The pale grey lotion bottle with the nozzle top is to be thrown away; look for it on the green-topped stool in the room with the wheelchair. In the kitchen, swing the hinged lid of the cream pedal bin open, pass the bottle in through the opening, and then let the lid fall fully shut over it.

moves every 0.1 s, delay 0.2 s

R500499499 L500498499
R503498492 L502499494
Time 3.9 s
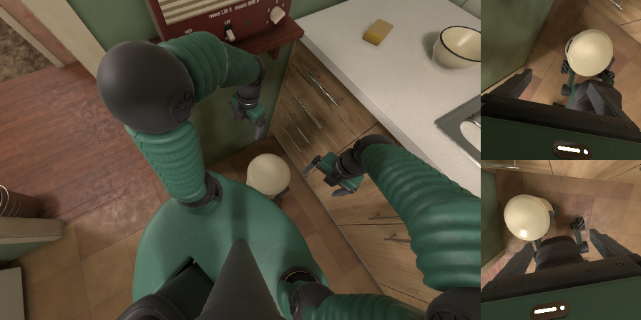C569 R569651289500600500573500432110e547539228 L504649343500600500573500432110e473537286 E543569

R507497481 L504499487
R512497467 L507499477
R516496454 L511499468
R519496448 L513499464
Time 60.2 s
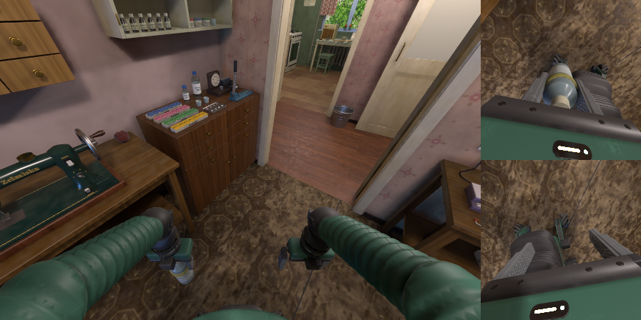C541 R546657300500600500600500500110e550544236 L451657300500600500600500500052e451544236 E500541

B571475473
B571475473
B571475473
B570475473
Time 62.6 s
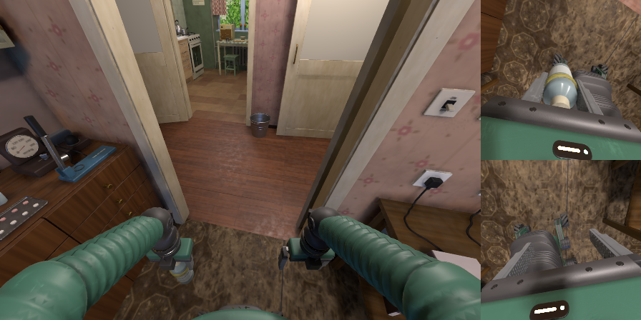C541 R546657300500600500600500500110e550544236 L451657300500600500600500500052e450544236 E500541

B521493492
B517494493
B513496495
B509497497
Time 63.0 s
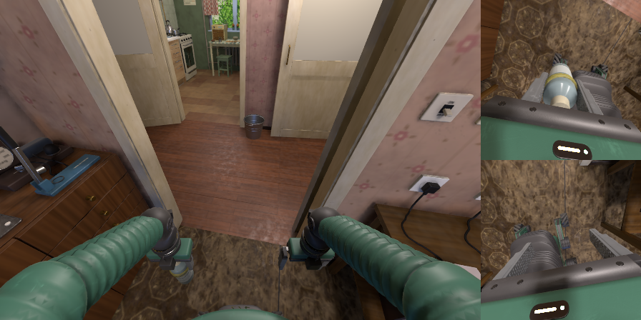C541 R546657300500600500600500500110e550544236 L451657300500600500600500500052e450544236 E500541

B506498498
hold
hold
hold
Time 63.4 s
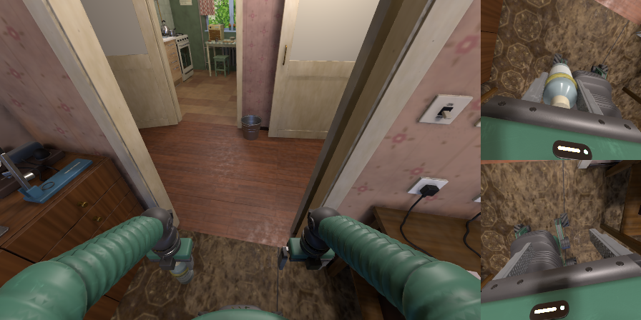C541 R546657300500600500600500500110e550544236 L451657300500600500600500500052e450544236 E500541

B501500500
B503500500
B508500501
B514500502
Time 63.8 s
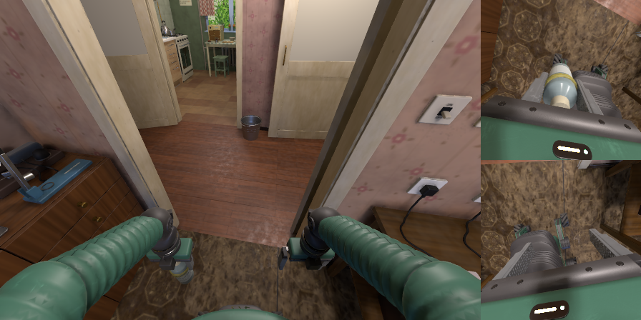C541 R546657300500600500600500500110e550544236 L451657300500600500600500500052e450544236 E500541

B519500503
B524500503
B529500504
B534500505
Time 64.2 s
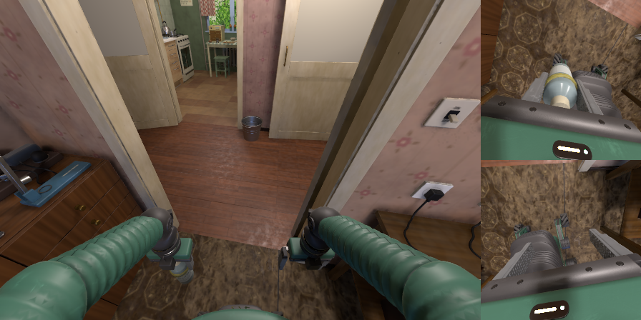C541 R546657300500600500600500500110e550544236 L451657300500600500600500500052e450544236 E500541

B538500506
B542500506
B547501506
B551501507
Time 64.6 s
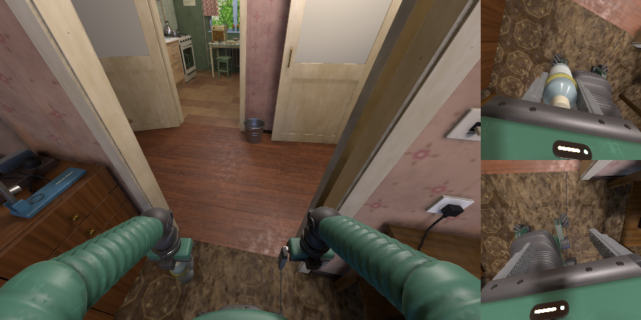C541 R546657300500600500600500500110e550544236 L451657300500600500600500500052e450544236 E500541

B554500508
B557500508
B561501508
B564501509
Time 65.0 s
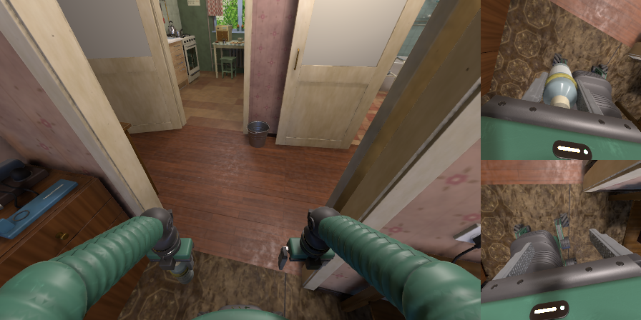C541 R546657300500600500600500500110e550544236 L451657300500600500600500500052e450544236 E500541

B566500509
B568500510
B570501510
B572501510
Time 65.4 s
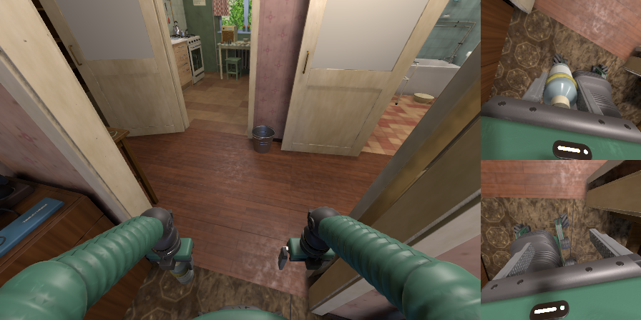C541 R546657300500600500600500500110e550544236 L451657300500600500600500500052e450544236 E500541

B573501510
B574501510
B574501510
B574500511
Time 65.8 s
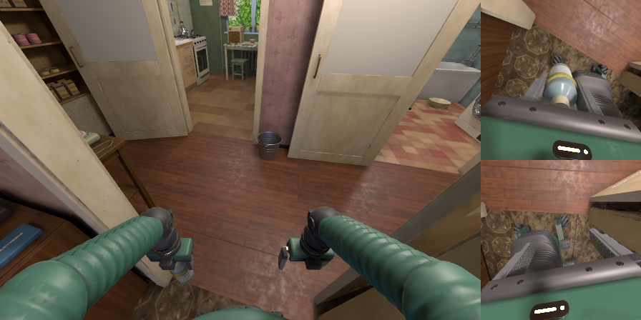C541 R546657300500600500600500500110e550544236 L451657300500600500600500500052e450544236 E500541

B573500511
B573501510
B572501510
B570501510
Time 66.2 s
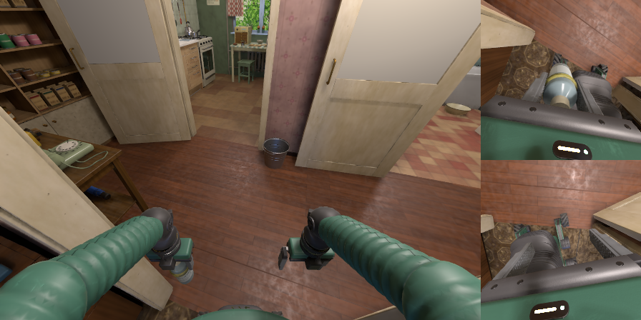C541 R546657300500600500600500500110e550544236 L451657300500600500600500500052e450544236 E500541

B568501509
B566500509
B564500509
B561500509
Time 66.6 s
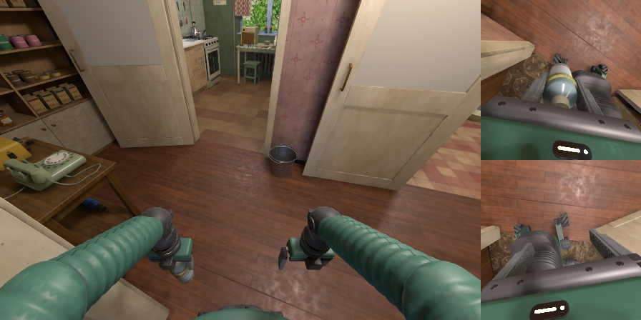C541 R546657300500600500600500500110e550544236 L451657300500600500600500500052e450544236 E500541

B557501508
B554501507
B551501507
B547500507
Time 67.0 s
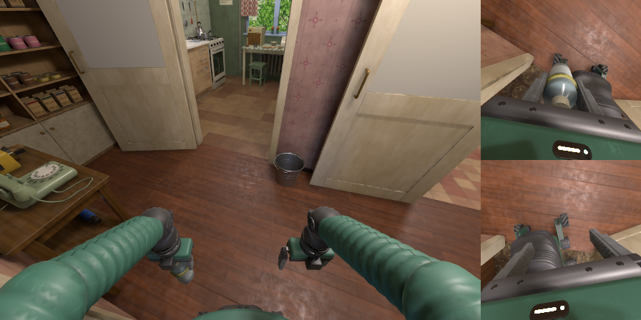C541 R546657300500600500600500500110e550544236 L451657300500600500600500500052e450544236 E500541

B542500506
B537500505
B533500505
B529500504
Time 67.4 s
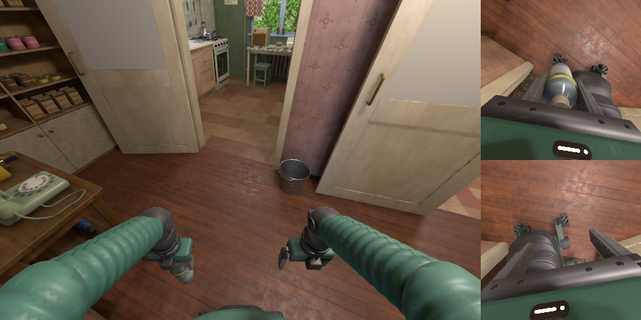C541 R546657300500600500600500500110e550544235 L451657300500600500600500500052e450544235 E500541

B524500503
B518500503
B513500502
B508500501
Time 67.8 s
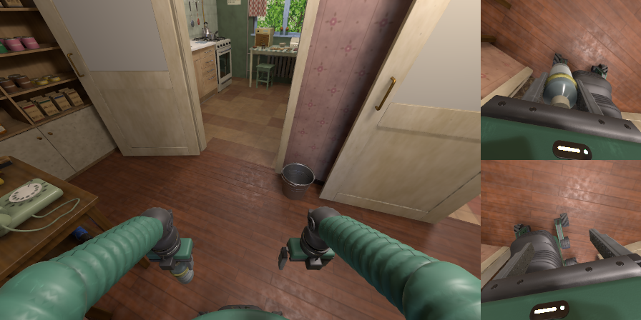C541 R546657300500600500600500500110e550544235 L451657300500600500600500500052e450544235 E500541

B504500500
B503500500
B506500500
B511500500
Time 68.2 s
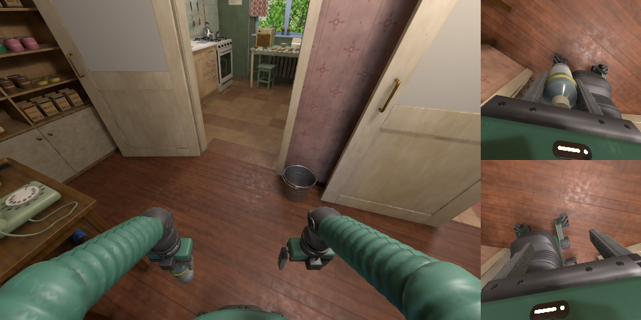C541 R546657300500600500600500500110e550544236 L451657300500600500600500500052e450544236 E500541

B516500500
B520501500
B524501500
B529500500
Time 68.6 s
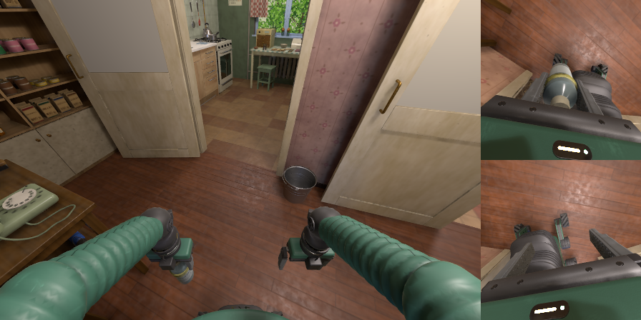C541 R546657300500600500600500500110e550544236 L451657300500600500600500500052e450544236 E500541

B533500500
B537501499
B541501499
B545501500
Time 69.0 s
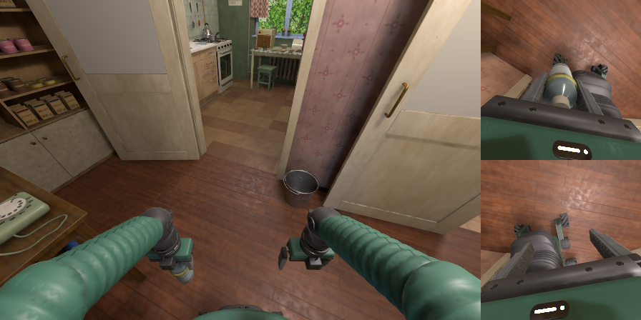C541 R546657300500600500600500500110e550544236 L451657300500600500600500500052e450544236 E500541

B548501500
B551500500
B555500499
B558501499
